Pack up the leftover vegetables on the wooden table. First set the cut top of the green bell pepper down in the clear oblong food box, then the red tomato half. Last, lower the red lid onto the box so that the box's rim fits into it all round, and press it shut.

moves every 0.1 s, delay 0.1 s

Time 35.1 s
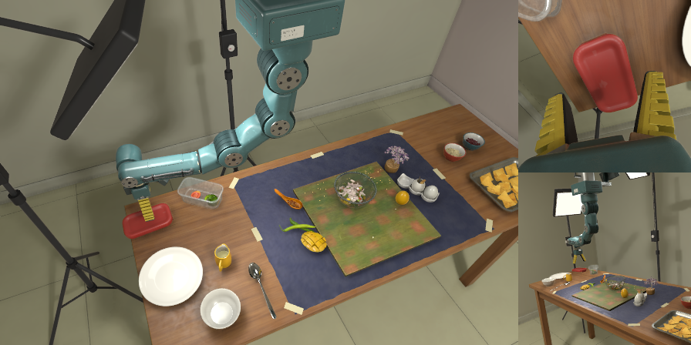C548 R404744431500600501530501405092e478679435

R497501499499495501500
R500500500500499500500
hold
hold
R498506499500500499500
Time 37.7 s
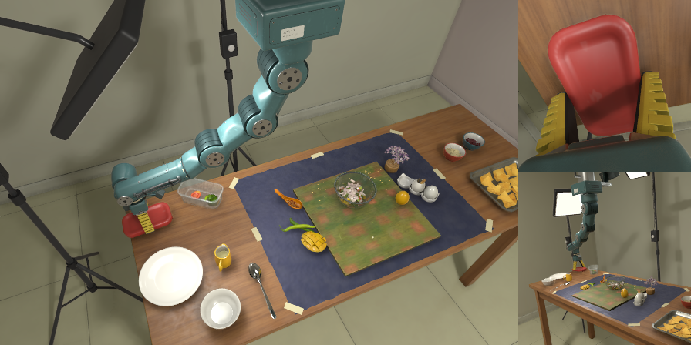C548 R400761429506600503538500407087e466675431

hold
R500494500
R500486499
R500474499
R502464501
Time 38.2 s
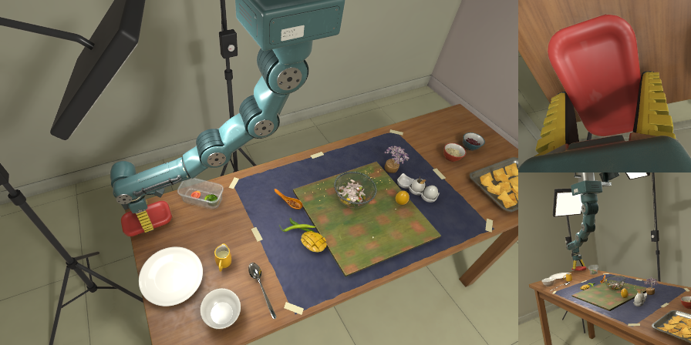C548 R400758429506600503538500407087e467676431

R510459506501504500500
R521460511501508501500
R536474518502515502500
R546490523503520502500
R551500526504522503500
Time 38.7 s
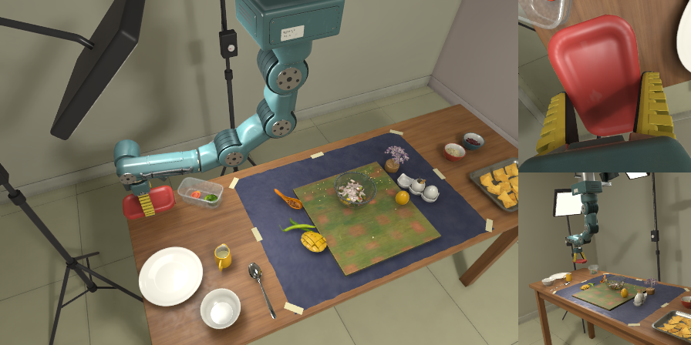C548 R406739432503600503530502405087e482680435

R550501526504522503500
R551502526503522503500
R549502525503521503500
R543503523503519503500
R534505518503515502500
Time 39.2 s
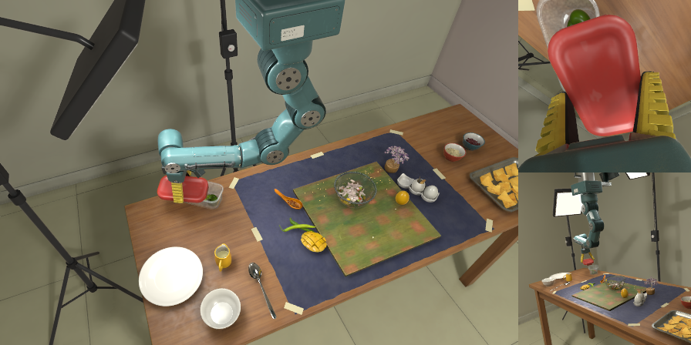C548 R436738447499600509486509401087e511685443

R522508511502510501500
R511509505501505500500
R503506502
hold
R500500500
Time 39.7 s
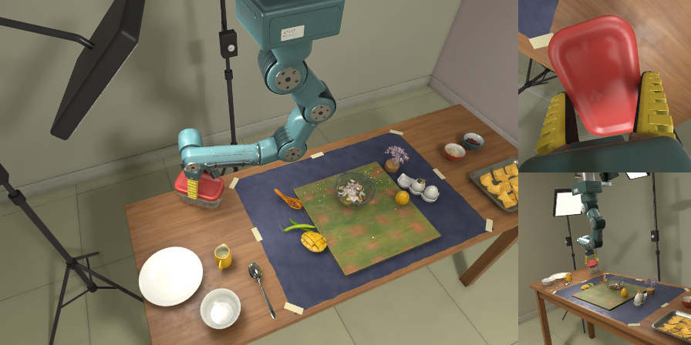C548 R446742453498599512469511405087e522685445

hold
R500501500
R500505500
R500509500
R499511500
R500512500
